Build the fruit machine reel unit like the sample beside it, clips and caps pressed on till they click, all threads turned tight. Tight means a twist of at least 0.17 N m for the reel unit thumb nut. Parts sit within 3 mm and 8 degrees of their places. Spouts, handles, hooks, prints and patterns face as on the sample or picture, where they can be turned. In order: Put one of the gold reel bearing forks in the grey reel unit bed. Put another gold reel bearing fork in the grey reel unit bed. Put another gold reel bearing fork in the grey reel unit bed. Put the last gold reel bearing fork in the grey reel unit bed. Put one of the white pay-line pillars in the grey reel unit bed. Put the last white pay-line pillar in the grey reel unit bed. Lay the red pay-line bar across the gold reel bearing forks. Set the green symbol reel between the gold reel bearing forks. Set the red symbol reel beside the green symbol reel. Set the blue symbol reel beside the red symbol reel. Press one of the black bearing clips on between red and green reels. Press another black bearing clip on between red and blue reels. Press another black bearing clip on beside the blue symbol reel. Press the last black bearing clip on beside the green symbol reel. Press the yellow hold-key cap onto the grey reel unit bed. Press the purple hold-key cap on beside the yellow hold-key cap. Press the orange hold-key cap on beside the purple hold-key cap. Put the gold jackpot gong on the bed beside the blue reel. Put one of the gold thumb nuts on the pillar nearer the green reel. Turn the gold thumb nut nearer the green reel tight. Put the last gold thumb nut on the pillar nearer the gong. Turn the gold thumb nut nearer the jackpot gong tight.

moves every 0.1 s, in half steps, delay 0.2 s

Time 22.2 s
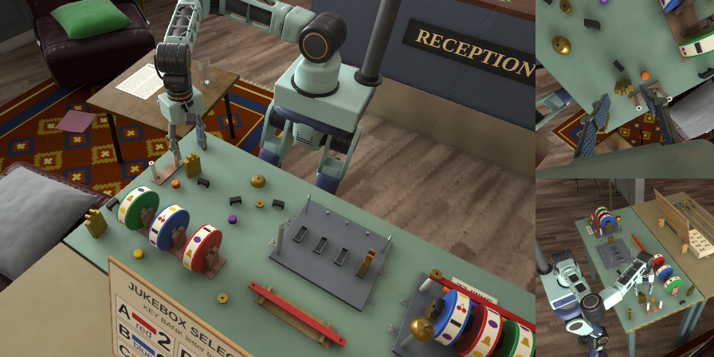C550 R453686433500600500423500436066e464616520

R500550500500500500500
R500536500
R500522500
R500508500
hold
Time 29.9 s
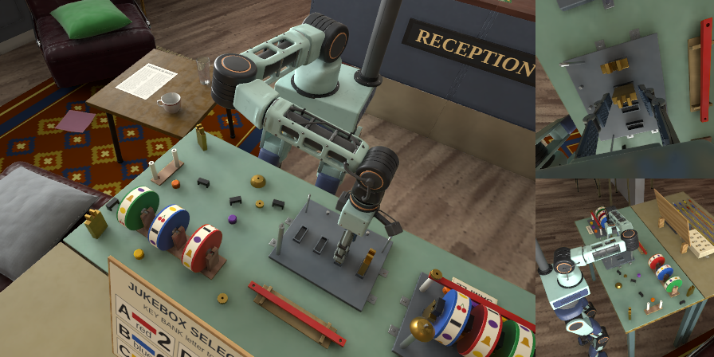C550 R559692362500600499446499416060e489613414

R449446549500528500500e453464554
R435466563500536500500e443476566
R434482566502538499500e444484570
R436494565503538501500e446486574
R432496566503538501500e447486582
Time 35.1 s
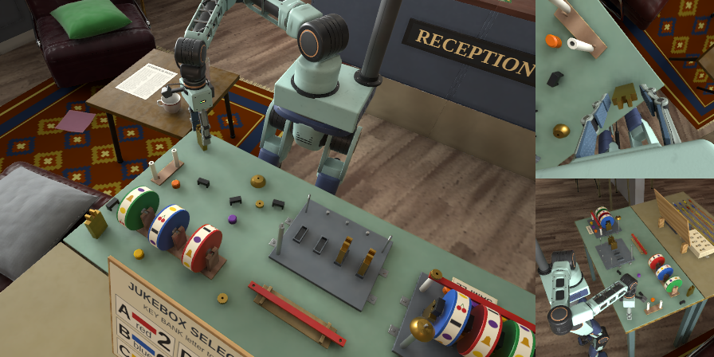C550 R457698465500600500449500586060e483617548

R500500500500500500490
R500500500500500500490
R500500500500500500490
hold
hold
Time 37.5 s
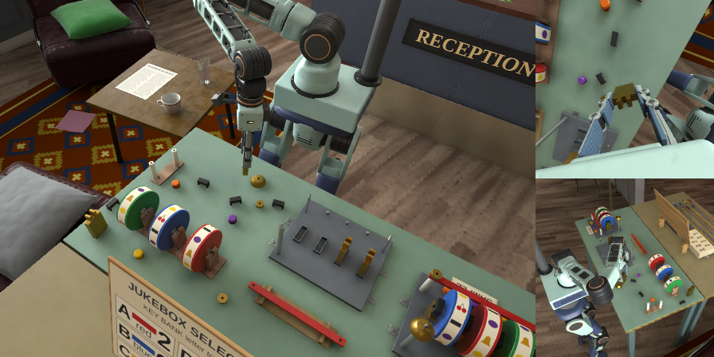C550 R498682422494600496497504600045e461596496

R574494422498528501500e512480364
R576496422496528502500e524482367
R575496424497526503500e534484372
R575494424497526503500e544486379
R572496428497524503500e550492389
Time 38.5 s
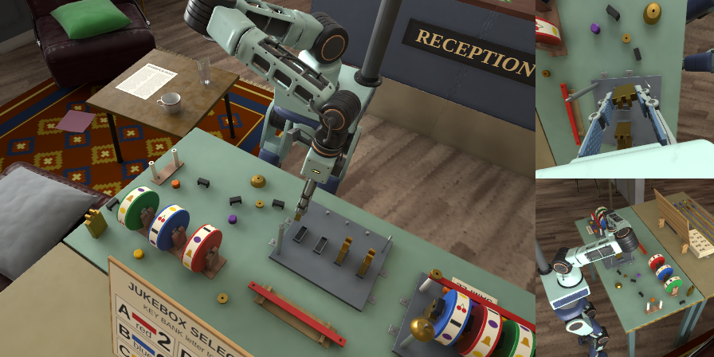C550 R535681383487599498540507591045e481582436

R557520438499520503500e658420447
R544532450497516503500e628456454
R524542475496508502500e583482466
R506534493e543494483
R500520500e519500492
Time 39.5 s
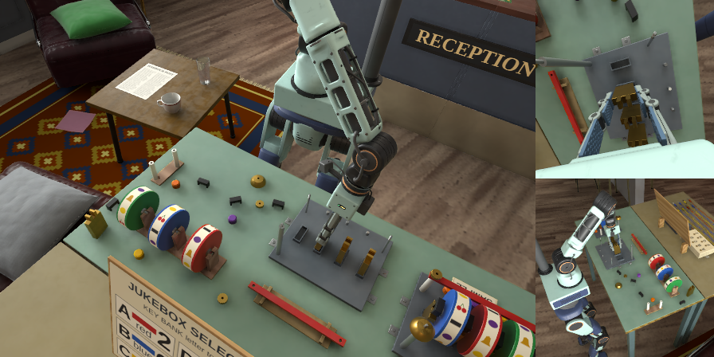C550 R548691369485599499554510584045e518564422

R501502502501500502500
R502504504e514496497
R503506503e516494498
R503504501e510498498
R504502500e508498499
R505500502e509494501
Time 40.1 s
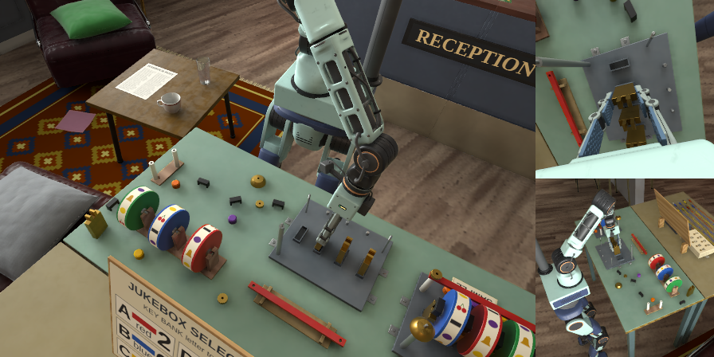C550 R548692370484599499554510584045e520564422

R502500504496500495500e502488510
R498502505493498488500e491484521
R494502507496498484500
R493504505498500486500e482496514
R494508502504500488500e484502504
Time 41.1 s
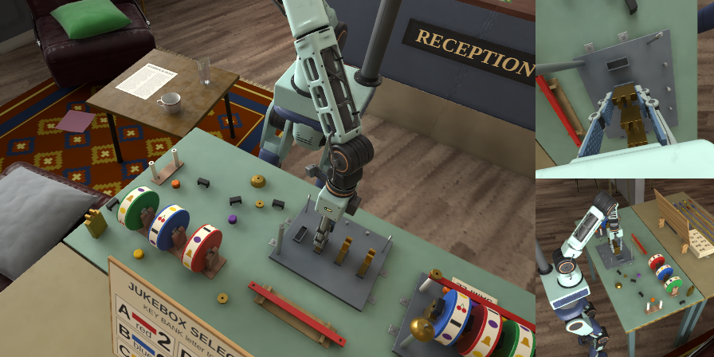C550 R546695370499600498554502584045e516563424

hold
hold
R501502502502500499515
hold
hold
hold
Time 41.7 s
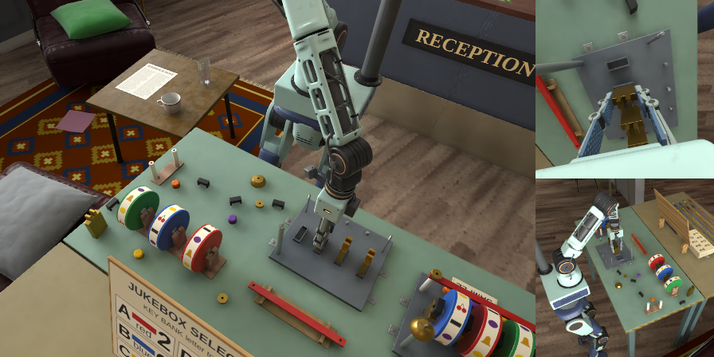C550 R546695370499600499554501584049e516563424

hold
hold
R500492500
R500480500
R498458501
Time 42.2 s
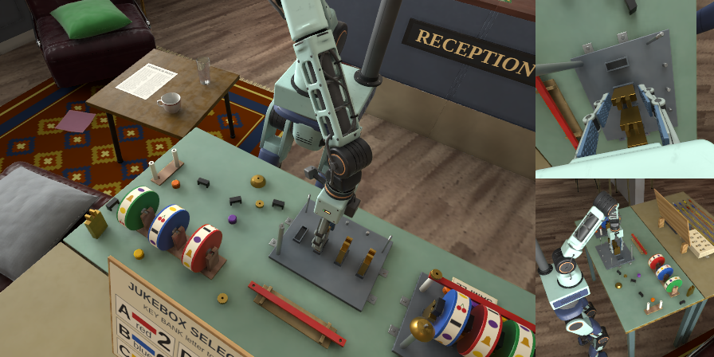C550 R547695370499600500554501584060e516563424

R498432501
R493410499e501460549
R482400499501500502500e497460555
R457410500501498502506e490466556
R428432503503498503500e482476551
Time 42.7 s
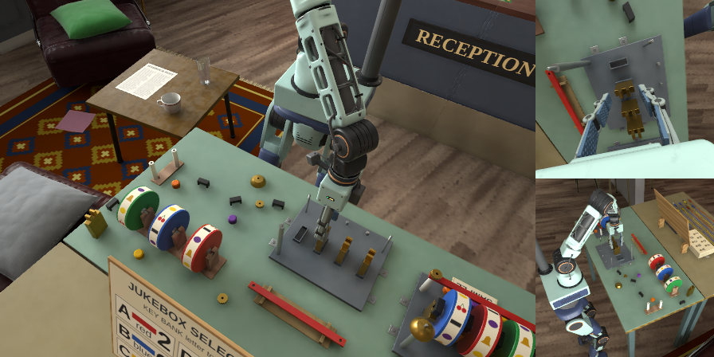C550 R545678370499600499554501584060e516554435

R403460507503498503500e473488539
R393484507503496503500e466498529
R390500506503494503500e463506521
R388506506e464512517
R389506508502496504500e463512515
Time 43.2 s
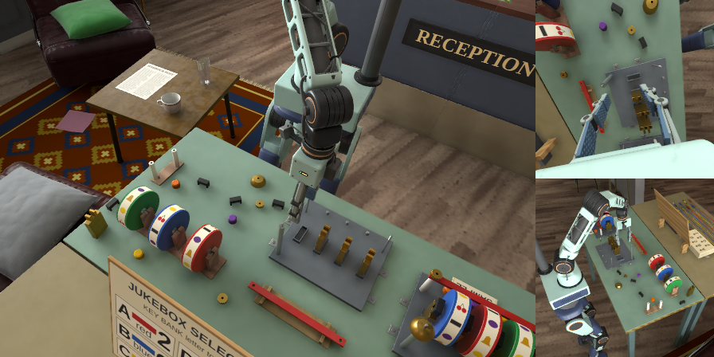C550 R523665372497600501551501586066e509551445

R388504506502496504500e462514513
R388506506502496506500e463518511
R388506506502496506500
R391504508502496504500
R390504506502496504500
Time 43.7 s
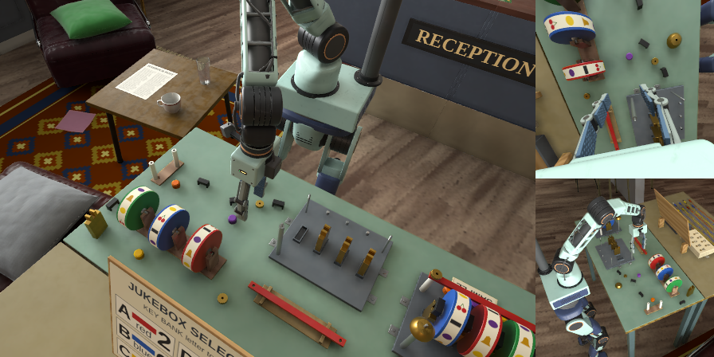C550 R493667374494600503548501588066e499556449

R388506506502496504500e461528505
R390506506502496506500e458530504
R391506508502496506500
R390506506502494504500
R388506506502496504500
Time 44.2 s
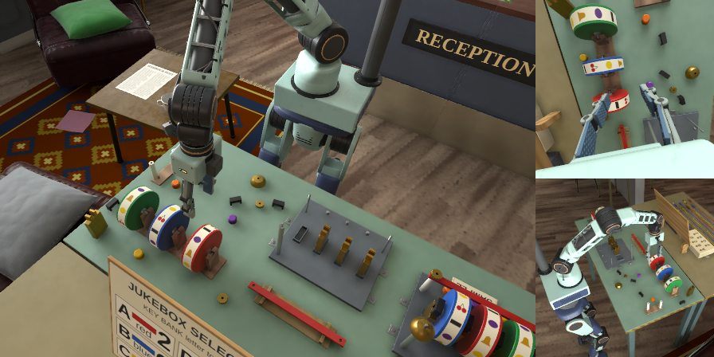C550 R463668376491599505544500590066e488564450

R393504507500496506500e467540498
R393504507500496506500e464544497
R390504506500496504500
R388506506502496504500
R390508506502496506500
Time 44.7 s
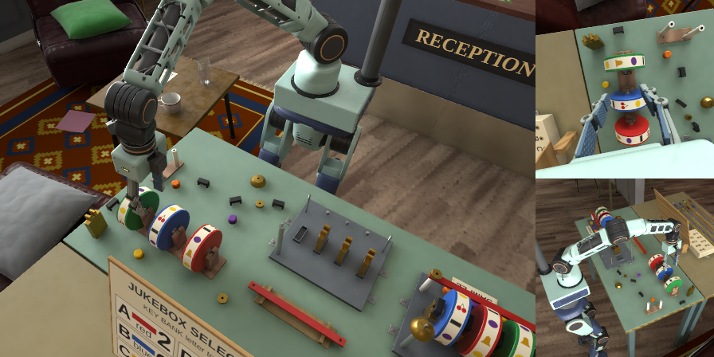C550 R433669378488599505541500591066e478576448

R392512505500496506500
R394520504500494506500
R412534506
R441546503502498504500
R471544499
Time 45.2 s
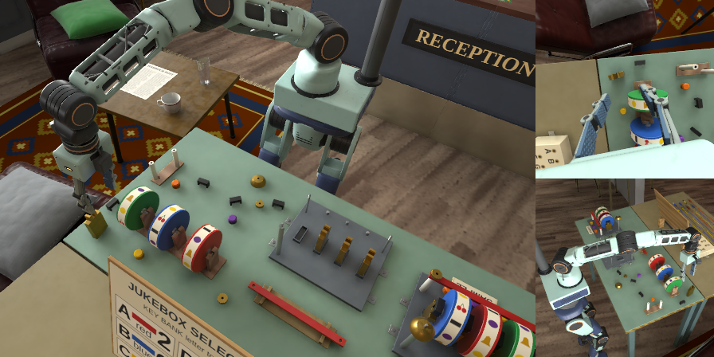C550 R404673380485599506537500593066e472596440

R490530497
R497516499
hold
hold
hold
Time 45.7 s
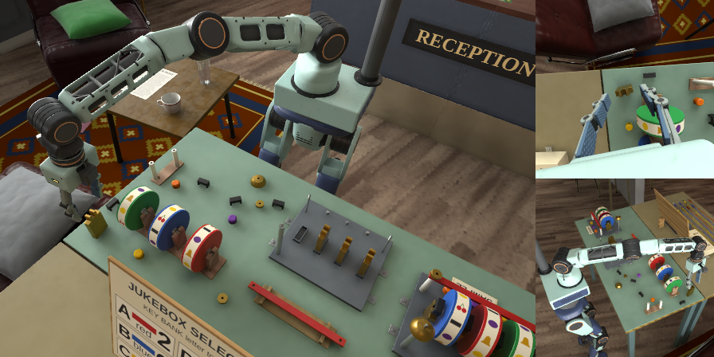C550 R398681380484598507536499593066e471603437

R500510496
R500524494498498501500
R500542494
R498554496e493530503
R501558497
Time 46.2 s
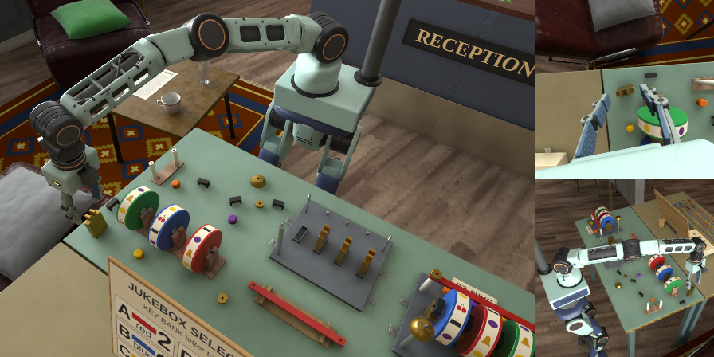C550 R398684379483598506536500593066e470605437

R499548498
R500534500
R500522500
R500510500
hold
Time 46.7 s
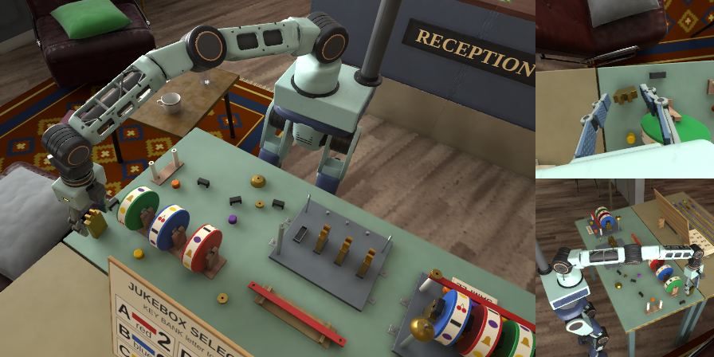C550 R398697379483598506536500593066e469611437

R500500500500500500460
R500500500500500500460
R500500500500500500460
R500500500500500500460
R500500500500500500460
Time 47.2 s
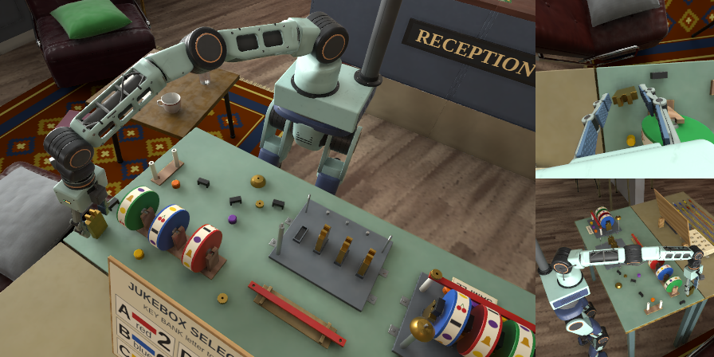C550 R398698379483598506536500593053e469611437

R500500500500500500490
R500500500500500500490
R500500500500500500490
hold
hold
hold
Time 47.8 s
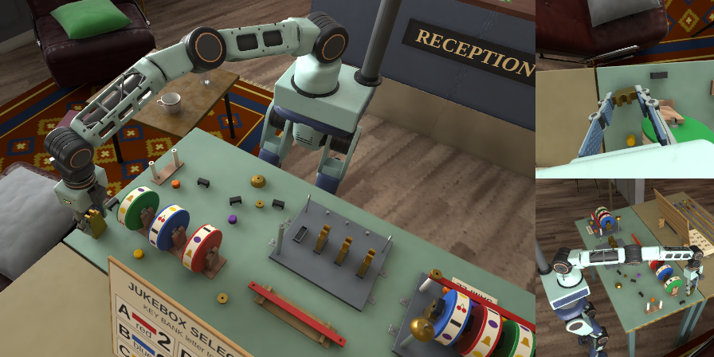C550 R398698379483598506536501593045e469611437

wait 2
R500488500
R500476500
R500452500
R501432502
R503408501
R512398502
R531400502
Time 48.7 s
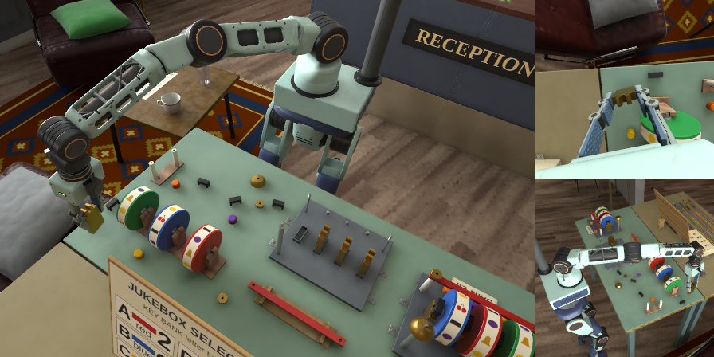C550 R398686379483598506536501593045e470604438

R553412502501502497500e516422528
R578436501501504497500e518420534
R597460500500506496500
R606482500500506496500
R608492499502506495500
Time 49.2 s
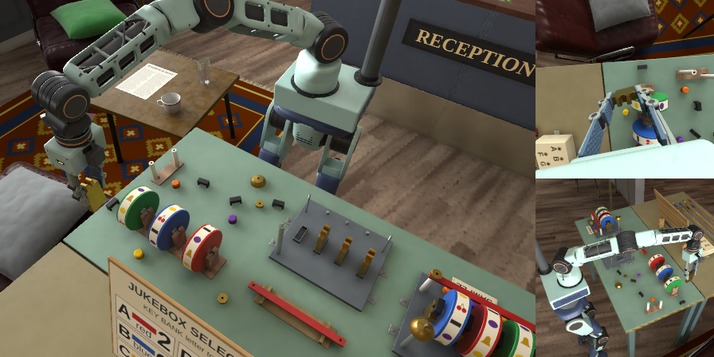C550 R412664379484598506537500593045e476582446

R608498499502504495500
R610500499501504493500e528454517
R610498501500506494500e528460515
R608498499500506496500e532462509
R607498498500504496500
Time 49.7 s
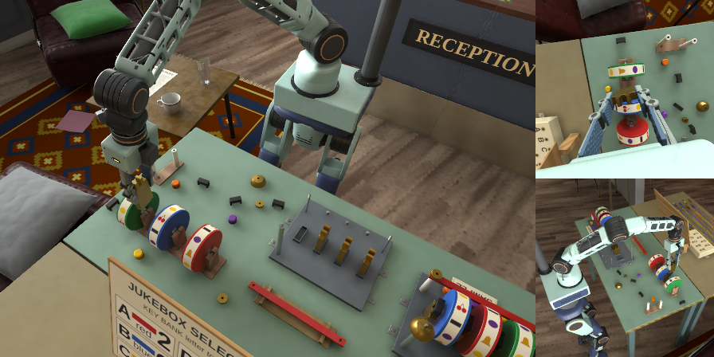C550 R441663379488599508542498591045e485567450

R607496498502504495500
R608498499502506495500
R610498499500506496500e534474499
R608498499500504496500e530478501
R606496500500504496500e531480496
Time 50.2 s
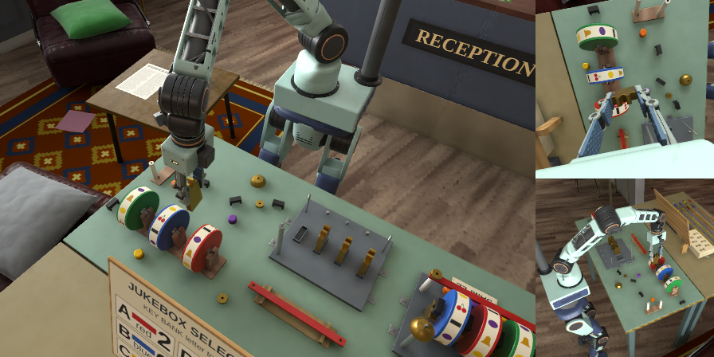C550 R471663379491599509546496589045e495557451

R608496499500504496500
R608498499500504496500
R608498499502506495500
R607498498502506495500
R607502498500504496500e527492487
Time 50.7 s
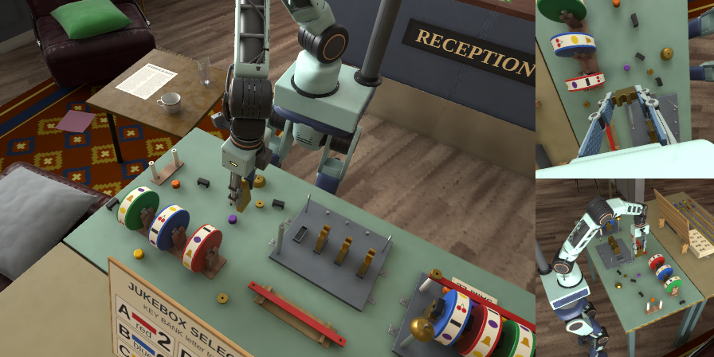C550 R500663378494599509549495587045e505552449

R606510500500504496500e521496483
R595534500500504496500e517506472
R582558499500504496500e509518459
R554582500e496530452
R526592500e489538451
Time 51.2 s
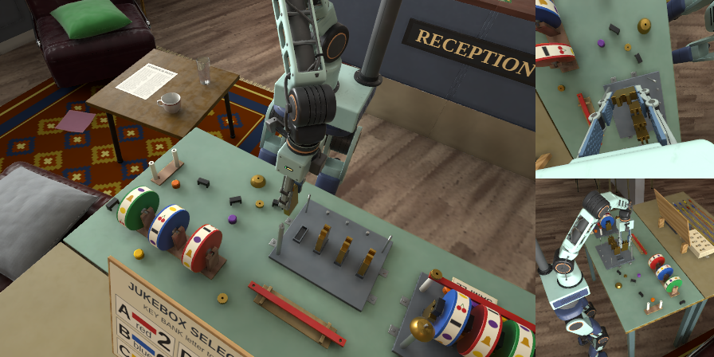C550 R527668378498600510553493585045e511553441

R509584501e487536458
R503566501
R500542500
R498522501
hold
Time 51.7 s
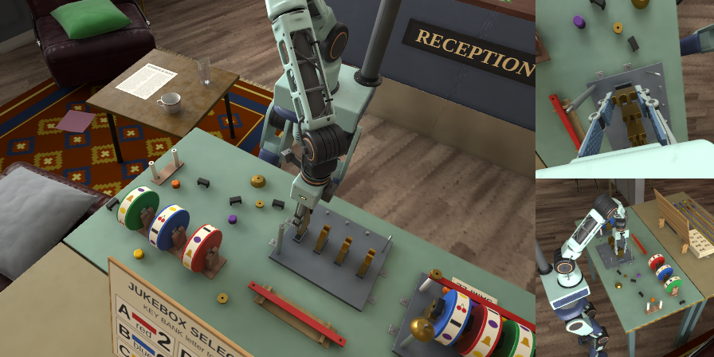C550 R533689378499599510553492584045e508562431

R500500500
hold
hold
hold
R497500499499502498500
R496502500
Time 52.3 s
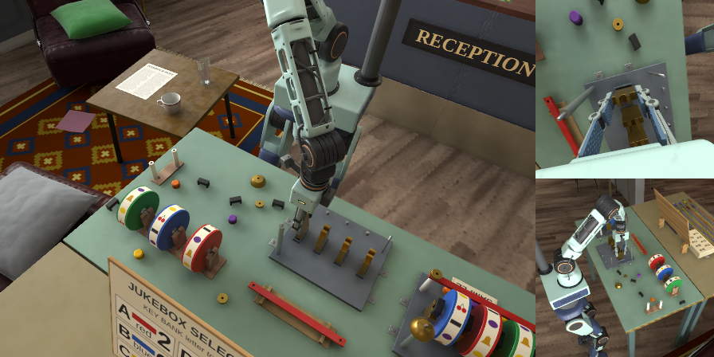C550 R533691378499600510553492584045e509562430

R496504500
R497506499
R497504499
R495500498501500502500
R498500496502498506500
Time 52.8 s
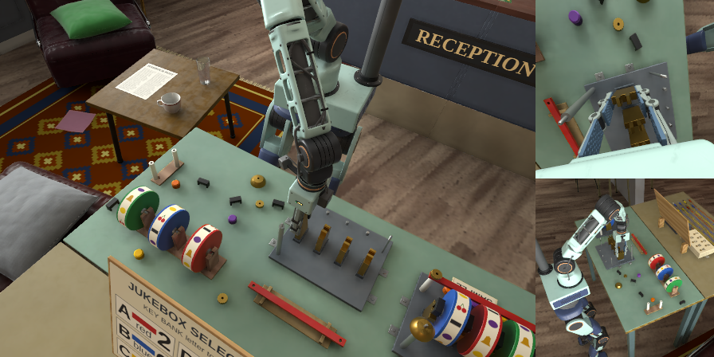C550 R532692377500600509554492584045e508563430

R502502495505498511500
R505504496506500515500
R506508498503500514500
R504510500498500512500
R503510503493500509500
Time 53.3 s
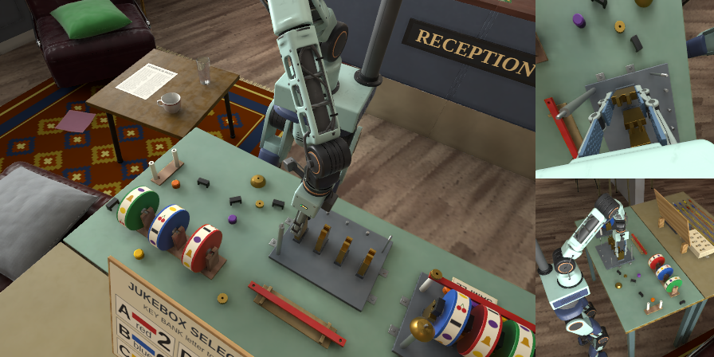C550 R533692377492599514554493584045e513564425

R503508503492500507500
R501508502493500505500
hold
R500500500
hold
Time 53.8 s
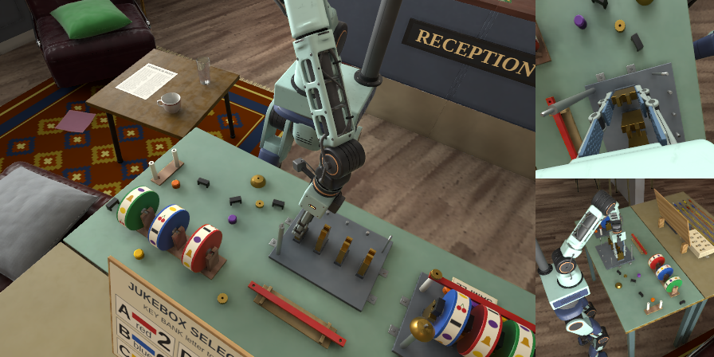C550 R534695377485599509554501584045e518562424

hold
R500502500500500500515
hold
hold
hold
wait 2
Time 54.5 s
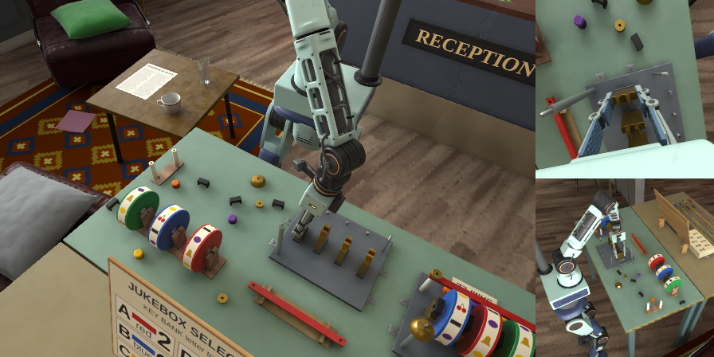C550 R534695377485599509554501584046e518562424

hold
hold
R500492500
R498482501e494492511
R498460501e496480523
R499434498e502468538
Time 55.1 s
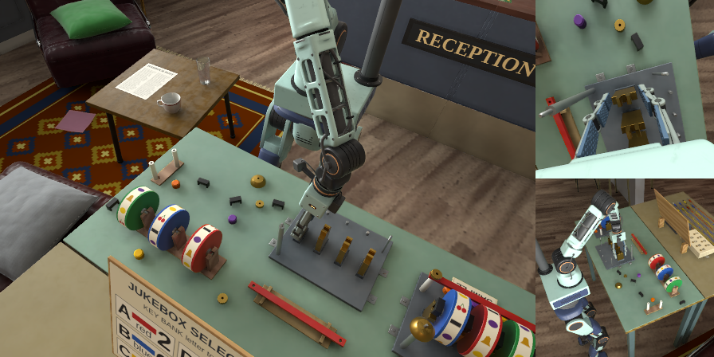C550 R534694377485599509554501584060e518561425

R490420506500500500480e502458553
R470422521e497454566
R446438537499500498500e490456575
R425464550498500496500e483462576
R413486557498500494500e483472570
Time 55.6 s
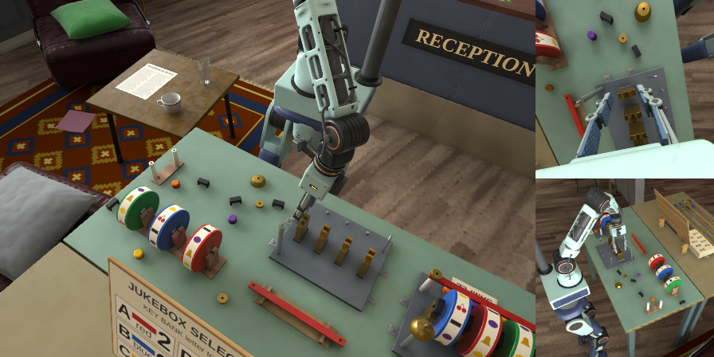C550 R529676380485599508554501584042e517550441

R411498558e484478561
R412500559498500496500e484484556
R412502559498500496500e486486555
R412502559498500496500e486490551
R411500558498500496500e485494547
